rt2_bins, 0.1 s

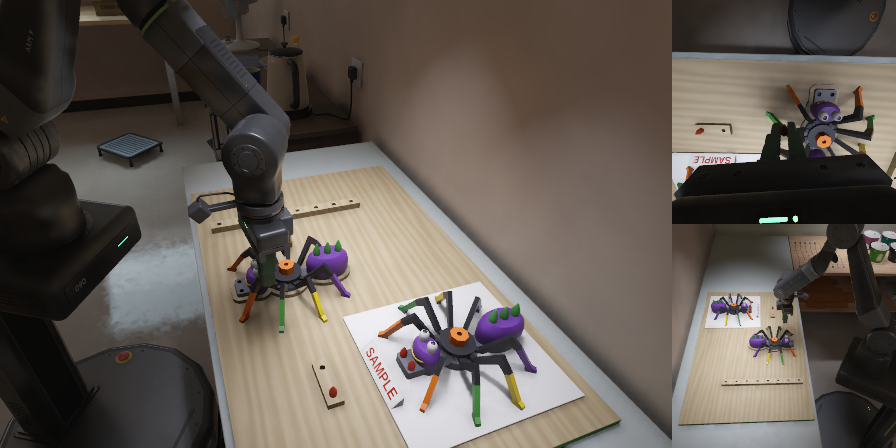R 506 -36 914, 0 0 -100, -60 80 -1, 10. Base. Camera 708 -548 1399, -14 81 -57, 98 19 2

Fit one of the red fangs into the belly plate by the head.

0 113 136 128 128 129 122 255 128 128 128
